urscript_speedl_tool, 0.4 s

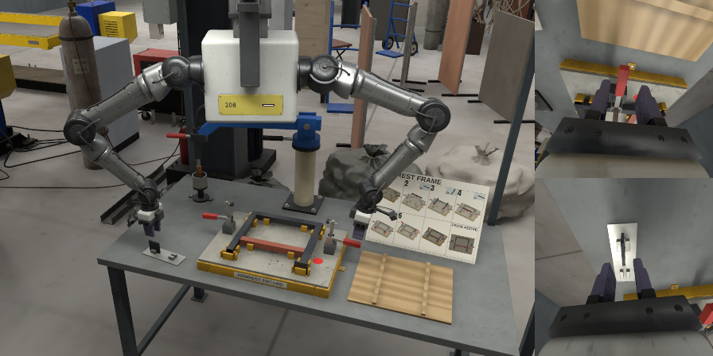R -435 1051 1578, 1 100 0, 34 0 94, 30. L 336 997 1490, -13 99 4, -32 0 -95, 41. Base. Camera 1157, 0 46 89, 100 0 0

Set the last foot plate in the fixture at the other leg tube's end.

speedl(in_tool([0.000, 0.000, 0.016, 0.00, 0.00, 0.09]), a=5) # right
rq_move(173) # right
speedl(in_tool([0.000, 0.000, 0.000, 0.00, 0.00, 0.00]), a=5) # left
rq_move(144) # left
set_base([0.000, 0.000, 0.000])
